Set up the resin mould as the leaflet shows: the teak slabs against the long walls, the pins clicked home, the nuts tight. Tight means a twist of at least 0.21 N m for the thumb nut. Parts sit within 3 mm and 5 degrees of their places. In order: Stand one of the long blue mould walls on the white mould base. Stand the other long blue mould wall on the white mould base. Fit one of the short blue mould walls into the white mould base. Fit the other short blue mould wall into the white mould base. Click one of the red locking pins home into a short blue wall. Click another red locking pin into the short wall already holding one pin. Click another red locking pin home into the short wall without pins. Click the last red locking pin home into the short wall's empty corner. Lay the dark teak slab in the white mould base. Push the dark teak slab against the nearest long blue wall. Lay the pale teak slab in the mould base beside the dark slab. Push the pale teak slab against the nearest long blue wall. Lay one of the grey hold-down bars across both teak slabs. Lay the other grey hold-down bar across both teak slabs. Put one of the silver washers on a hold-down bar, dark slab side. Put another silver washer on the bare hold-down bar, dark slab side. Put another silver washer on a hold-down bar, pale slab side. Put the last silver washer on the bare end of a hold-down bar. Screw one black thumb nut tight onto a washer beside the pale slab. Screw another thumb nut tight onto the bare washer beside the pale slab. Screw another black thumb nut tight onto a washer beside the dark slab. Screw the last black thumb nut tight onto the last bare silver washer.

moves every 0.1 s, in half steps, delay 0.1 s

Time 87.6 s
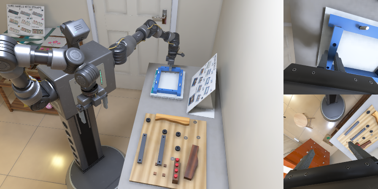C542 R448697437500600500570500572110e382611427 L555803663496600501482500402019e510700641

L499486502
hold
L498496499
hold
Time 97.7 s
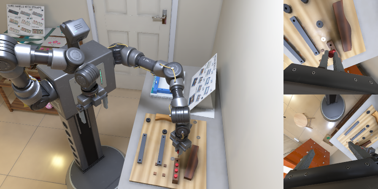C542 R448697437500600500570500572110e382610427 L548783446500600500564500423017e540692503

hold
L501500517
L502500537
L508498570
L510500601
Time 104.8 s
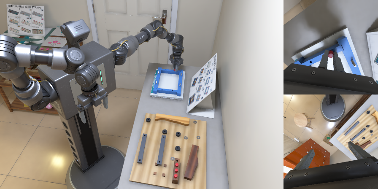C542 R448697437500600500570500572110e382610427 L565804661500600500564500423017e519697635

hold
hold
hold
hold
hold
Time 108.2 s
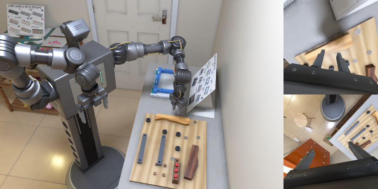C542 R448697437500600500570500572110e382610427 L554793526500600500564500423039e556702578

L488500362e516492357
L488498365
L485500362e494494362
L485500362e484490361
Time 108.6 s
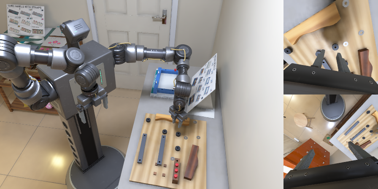C542 R448697437500600500570500572110e382610427 L552793498500600500564500423039e558700548

L488498362e472490364
L489498360
L488498362
L488504368
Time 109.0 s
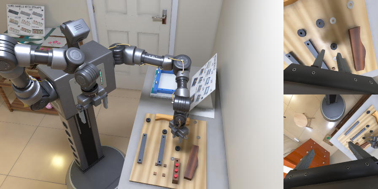C542 R448697437500600500570500572110e382610427 L549793468500600501564500423039e550700520

L488508368
L490510387
L493506414
L497500449
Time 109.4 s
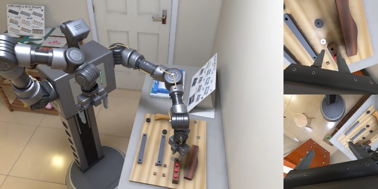C542 R448697437500600500570500572110e382610427 L547795443500600501564501423039e535703496

L500500479
L501500496
hold
hold
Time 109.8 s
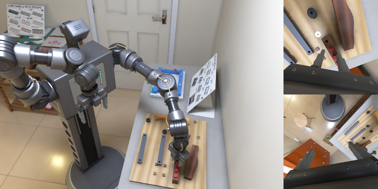C542 R448697437500600500570500572110e382610427 L547795438500600500564500423039e532704493

hold
hold
L502518501500500500494
L502536501
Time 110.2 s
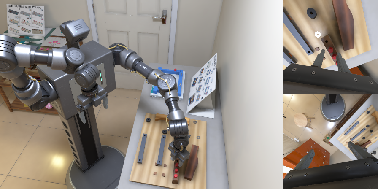C542 R448697437500600500570500572110e382610427 L547795438500600500564500423039e532704493

L499542502
L500532500
L500518500
hold
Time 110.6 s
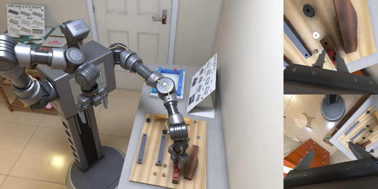C542 R448697437500600500570500572110e382610427 L547803438500600500564500423033e530709492

hold
L500500500500500500476
hold
hold
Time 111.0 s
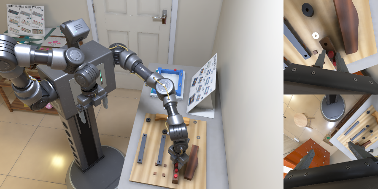C542 R448697437500600500570500572110e382610427 L547803438500600500564500423032e529709492

hold
hold
hold
L500498500
L500490500
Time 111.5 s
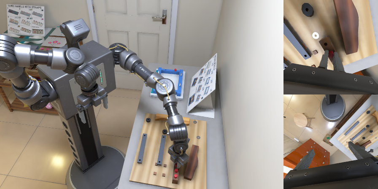C542 R448697437500600500570500572110e382610427 L547803438500600500564500423016e529709492

L500480500
L500464500
L499450502
L500442503
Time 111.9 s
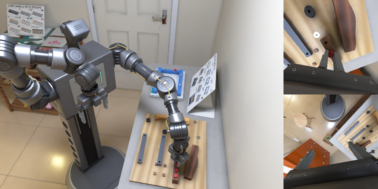C542 R448697437500600500570500572110e382610427 L547796438500600500564500423016e532705493

L502440501
L500444500e506458505
L497454500e503454503
L500470500
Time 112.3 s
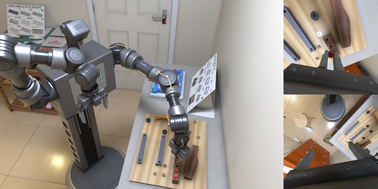C542 R448697437500600500570500572110e382610427 L547785438500600500564500423016e533696494

L500484500
hold
hold
hold
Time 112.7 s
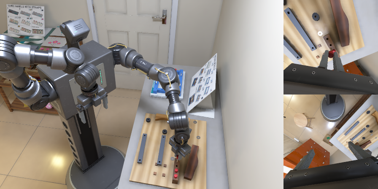C542 R448697437500600500570500572110e382610427 L547783438500600500564500423016e533694494

hold
L498500517
L498500538
L502498574e557484574
L504498602e568472599
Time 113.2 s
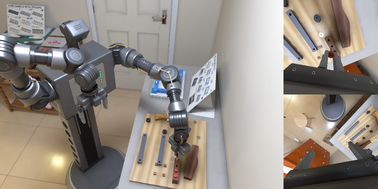C542 R448697437500600500570500572110e382610427 L547783443501600500564500423016e540692503

L501500626e569470616
L498500636e561480622
L500498640e554490630
L500500640e541494626
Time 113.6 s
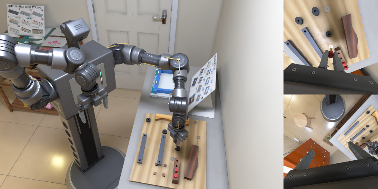C542 R448697437500600500570500572110e382610427 L547783469501600500564499423016e553688528

L500500640e533492632
L500502640e521498628
L500500643
L500500640
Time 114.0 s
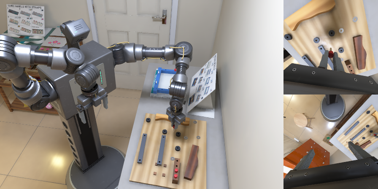C542 R448697437500600500570500572110e382610427 L547783498500600500564500423016e558688556

L500500640
L499500638
L499500638
L501500639
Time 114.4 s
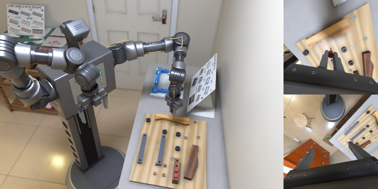C542 R448697437500600500570500572110e382610427 L546783527500600500564500423016e554690586

L500500640
L499502638
L499500638
L498500636
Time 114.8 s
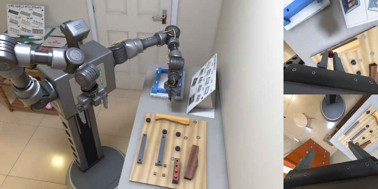C542 R448697437500600500570500572110e382610427 L546783560500600500563500423016e538697617

L498500636500500500500e394532612
L501502636e392510597
L501500639e398480581
Re499500502 L501500639e405454563
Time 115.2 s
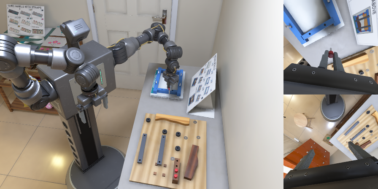C542 R448697437500600500570500572110e382610427 L546783585499600499563500423016e515699638

L501498639e415434548
Re500500500 L502498637e427434535
L502498637
L501500639
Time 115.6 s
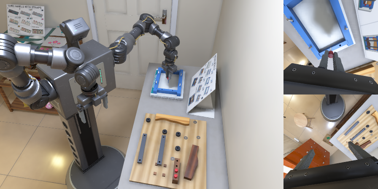C542 R448697437500600500570500572110e382610427 L546783615499600500563500423016e499687646

L499498638
L499500638
L499500635e482494505
L500502628e496502502
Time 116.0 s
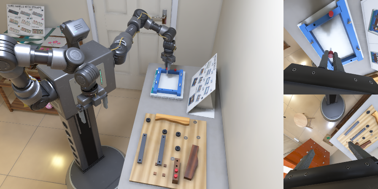C542 R448697437500600500570500572110e382610427 L546783644500600499563500423016e492684648

L500510603
L501522578
L502536544
L501542517
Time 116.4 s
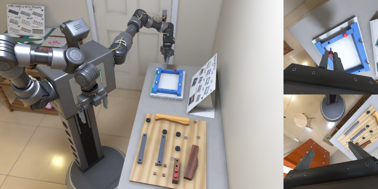C542 R448697437500600500570500572110e382610427 L546786664500600499564500423016e495687647

L502532501
L500518497
hold
hold
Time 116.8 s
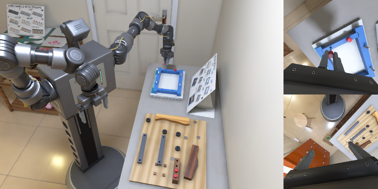C542 R448697437500600500570500572110e382610427 L546792665500600500563500423016e496689647

hold
L500500500
hold
L498504499
L498508499
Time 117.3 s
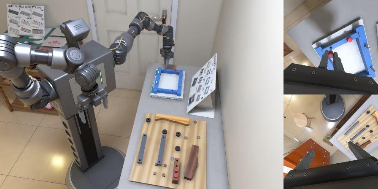C542 R448697437500600500570500572110e382610427 L546792665500600500563500423016e496689647

L498510499
L498510499
L500512500
L500510500
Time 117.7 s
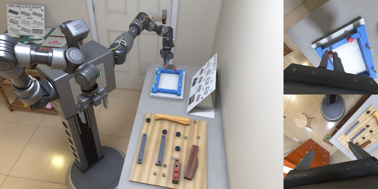C542 R448697437500600500570500572110e382610427 L545794665500600500563500423016e497691647

L500508500
hold
hold
hold
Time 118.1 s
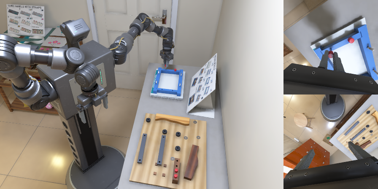C542 R448697437500600500570500572110e382610427 L546796665500600500563500423016e497691647

L498506499
L498516499
L500526500
L500530500
L500528500
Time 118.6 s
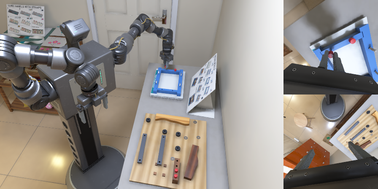C542 R448697437500600500570500572110e382610427 L545799665500600500563500423017e498694647

L500524500
L500528500
L500526500
L500522500
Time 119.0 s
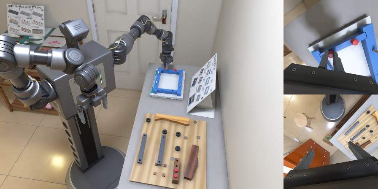C542 R447697437500600500570500572110e382610427 L545803665500600500564500423017e499696646

L500516500
L500512500
hold
hold
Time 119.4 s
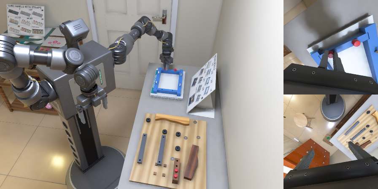C542 R447697437500600500570500572110e382610427 L546804665500600500564500423017e500696646

L500506500e495510503
L500502500e494504500
L500498500e496502502
Le500498500
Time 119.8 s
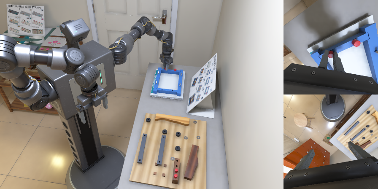C542 R448697437500600500570500572110e382610427 L546804665500600500563500423017e499697646

hold
hold
hold
hold
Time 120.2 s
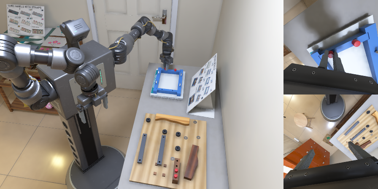C542 R448697437500600500570500572110e382610427 L546804665500600500563500423017e499697646

L500498500500500500511
hold
hold
hold
hold
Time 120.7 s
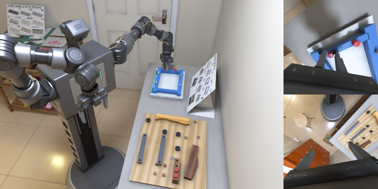C542 R448697437500600500570500572110e382610427 L546804665500600500563500423028e499697646

hold
L498492499
L498480499
L501466493
L501452480
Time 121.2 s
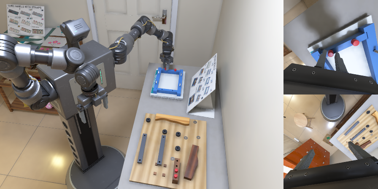C542 R448697437500600500570500572110e382610427 L546801665500600500563500423028e498694647

L501454453500498500511
L502470419
L507488389500498500500e492502503
L508496372500498500500
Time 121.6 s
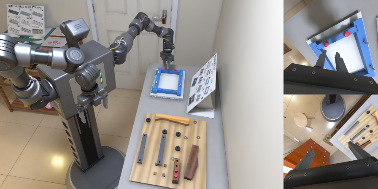C542 R448697437500600500570500572110e382610427 L546794652500600500564500423039e495690648

L509500362500496500500
L509500362
L508500361499496502500
L508500361e563522470
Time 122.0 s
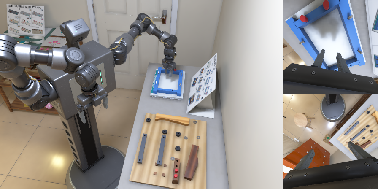C542 R448697437500600500570500572110e382610427 L548793624500600501566500425039e503693645

L506500362
L508500363500498500500
L509500362500496500500
L509500362499496502500
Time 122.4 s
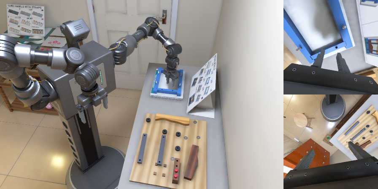C542 R448697437500600500570500572110e382610427 L550793595500600501567500426039e519697635

L508500361497496500500
L506500362
L506500362500496500500
L508498363e584510385
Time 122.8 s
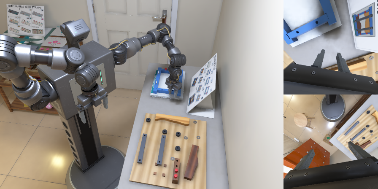C542 R448697437500600500570500572110e382610427 L552794566500600500569500428039e539701616

L508498363500496500500
L508498361
L506502362500498500500
L506500362500498500500e545496361
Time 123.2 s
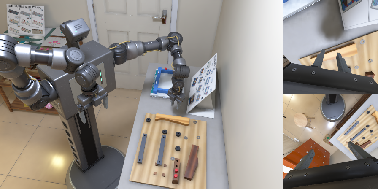C542 R448697437500600500570500572110e382610427 L554793537500600500571500430039e553703589

L506498362500496500500e533484362
L509496362
L506500362498496499500
L506500362e500488360
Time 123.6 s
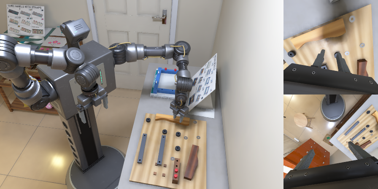C542 R448697437500600500570500572110e382610427 L556793508500600501573501431039e558702560

L508500363500498500500e488486362
L511496363500498500500e478496364
L505500364498496499500e467504370
L506500362498496499500
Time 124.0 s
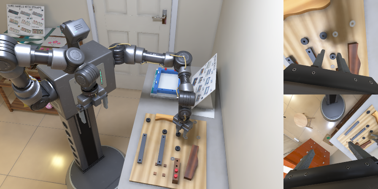C542 R448697437500600500570500572110e382610427 L557793479500600501574501433039e554700531

L507500368
L506500381498498499500
L507500407498498499500
L505500443
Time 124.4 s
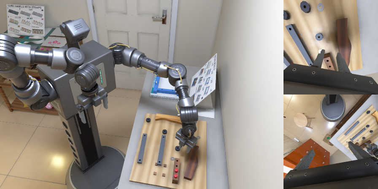C542 R448697437500600500570500572110e382610427 L559793452500600500576500434039e541702505

L504500471
hold
hold
hold
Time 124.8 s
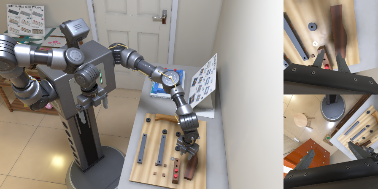C542 R448697437500600500570500572110e382610427 L559793447500600500576500435039e538703500

L500500500
B500500495
B500500481
L498500499 B500500463
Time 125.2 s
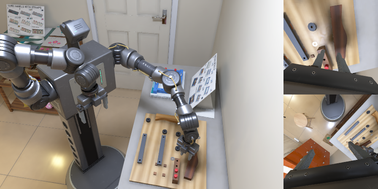C542 R447697437500600500570500571110e380610427 L559793445500600500575500434039e537703497

L495498496 B500500450
R493500496 L494498495 B500500449
B500500459
B500500476
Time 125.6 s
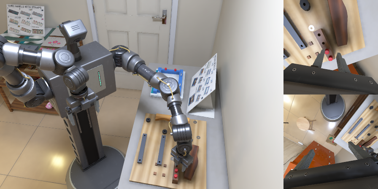C542 R434697431500600500579500561110e366610432 L546793424500600500565500424039e532703479

L506500505
R509500505 L509502508
hold
R501500498
